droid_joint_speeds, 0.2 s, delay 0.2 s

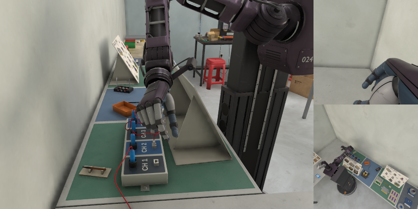R joints 44 127 -93 118 108 21 27, 290 -519 232, 56 19 -80, 67 -68 31, 14, tips 13 21 105, 13 58 106, 5 37 63, -8 34 55, -18 33 50. Torso joints 689. Base. Camera 638 -637 460, -88 23 -41, 25 97 0

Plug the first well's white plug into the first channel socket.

[-0.18, -0.56, -0.30, -0.58, 0.50, 0.13, 0.16, 0.83, 0.000, 0.000, 0.000, 0.000, 0.000, 0.000, 0.000, 0.000, 0.000, 0.000, 0.000, 0.000, 0.000, 0.000, 0.000, 0.000, 0.000, 0.000, 0.00]
